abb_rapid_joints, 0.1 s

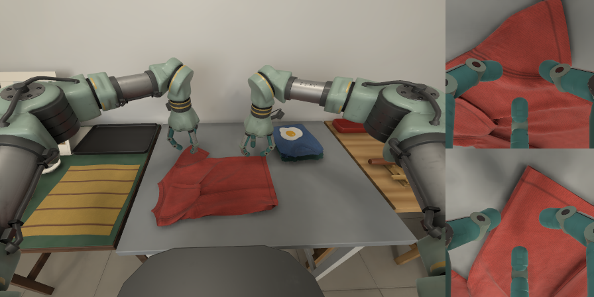R joints 99 24 -99 80 -114 102 23, 577 -127 58, 2 0 -100, -100 0 -2, 42, tips 0 -29 147, 25 15 146, -25 14 146. L joints 99 20 -99 74 -114 105 -3, 589 105 74, 1 0 -100, 92 -39 1, 40, tips 0 29 146, 23 -14 146, -24 -14 146. Torso joints 243. Base. Camera 111 -3 486, 74 -2 -67, -3 -100 0
T_ROB_R: MoveAbsJ [98.5,23.7,-99.4,79.6,-114.1,102.2,23.0], vmax, fine, tool0;
T_ROB_R: g_MoveTo 42.1;
T_ROB_R: Set_thumb [0.0,-28.8,146.7];
T_ROB_R: Set_index [25.3,14.9,146.5];
T_ROB_R: Set_middle [-25.2,14.4,146.4];
T_ROB_L: MoveAbsJ [99.3,19.5,-98.5,73.7,-113.9,105.0,-2.7], vmax, fine, tool0;
T_ROB_L: g_MoveTo 40.2;
T_ROB_L: Set_thumb [0.0,29.2,146.0];
T_ROB_L: Set_index [23.4,-13.6,146.1];
T_ROB_L: Set_middle [-24.3,-14.1,145.8];
Set_torso [243.2];
Set_base [0.0,0.0,0.0];

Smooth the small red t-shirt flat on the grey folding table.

T_ROB_R: MoveAbsJ [98.1,25.0,-100.0,79.9,-113.8,102.4,21.8], vmax, fine, tool0;
T_ROB_R: g_MoveTo 42.0;
T_ROB_R: Set_thumb [0.0,-29.7,146.8];
T_ROB_R: Set_index [25.1,14.9,146.5];
T_ROB_R: Set_middle [-25.1,14.3,146.5];
T_ROB_L: MoveAbsJ [97.8,15.4,-99.4,65.1,-113.2,104.2,-8.6], vmax, fine, tool0;
T_ROB_L: g_MoveTo 41.9;
T_ROB_L: Set_thumb [0.0,29.1,147.0];
T_ROB_L: Set_index [25.4,-14.6,147.1];
T_ROB_L: Set_middle [-25.3,-14.1,146.8];
Set_base [0.1,0.0,0.0];
